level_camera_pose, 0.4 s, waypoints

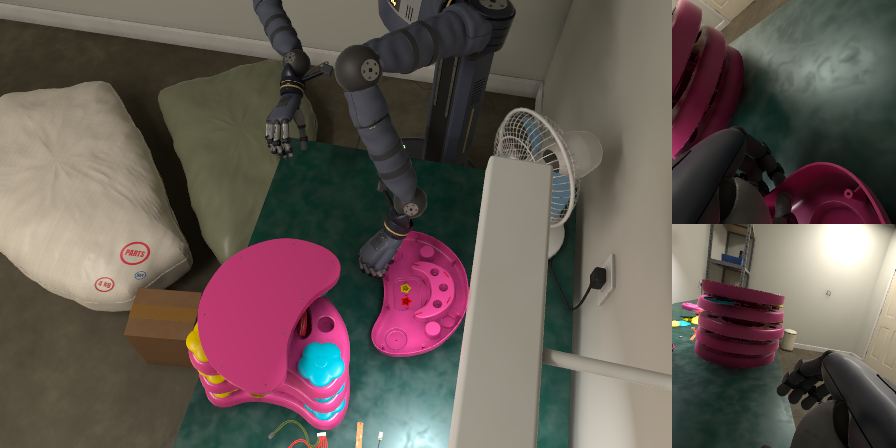R -130 1153 970, 20 77 -61, -50 -45 -74, 50, tips 15 14 124, 21 79 126, 4 79 125, -13 80 122, -28 82 110. L 70 1285 697, 18 97 -13, 89 -11 45, 0, tips 17 -36 106, 19 -51 108, 7 -44 68, -10 -40 60, -21 -39 55. Camera 1303, -2 84 54, 100 3 0
R468788492520577439450455426050t500500500i500500500m500500500r500500500l500500500 L518821424518597487589489545000t500500500i500500500m500500500r500500500l500500500

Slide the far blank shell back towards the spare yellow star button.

R468788492520577439450455426051m500501500r501501499l500501500 L519821423518597487589489544000t502490495i502508494m500500495r500499497l500499497
